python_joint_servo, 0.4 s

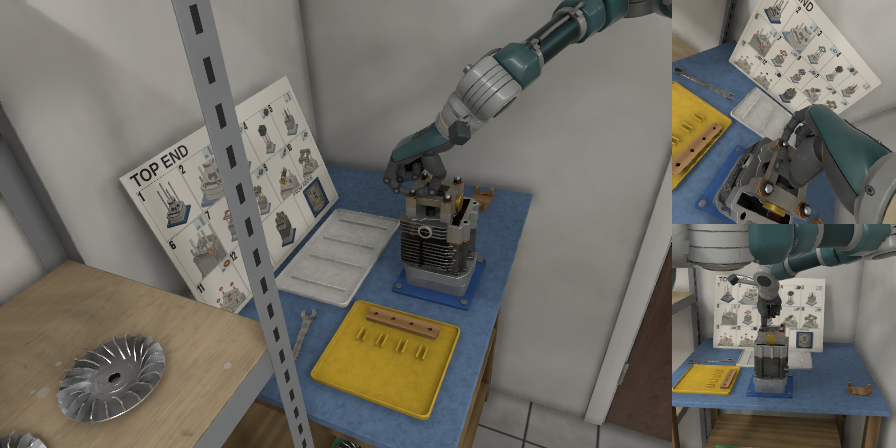R joints 96 60 -114 118 44 -54 75, 536 -188 999, 4 0 -100, 100 4 4, 2, tips 16 33 107, 20 57 108, 6 45 63, -10 42 56, -22 42 51. Torso joints 784. Base. Camera 307 493 1443, 41 -72 -57, -90 -43 -10
arm.servo_j([1.673, 1.049, -1.997, 2.051, 0.760, -0.948, 1.302])
arm.gripper.move(0.002)
arm.move_thumb(0.016, 0.033, 0.107)
arm.move_index(0.020, 0.057, 0.108)
arm.move_middle(0.006, 0.045, 0.063)
arm.move_ring(-0.010, 0.042, 0.056)
arm.move_little(-0.022, 0.042, 0.051)
torso.move(0.784)
base.move(0.000, 0.000, 0.000)

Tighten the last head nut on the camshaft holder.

arm.servo_j([1.585, 0.788, -1.885, 1.964, 0.846, -1.622, 2.088])
arm.gripper.move(0.000)
arm.move_thumb(0.020, 0.043, 0.101)
arm.move_index(0.021, 0.048, 0.103)
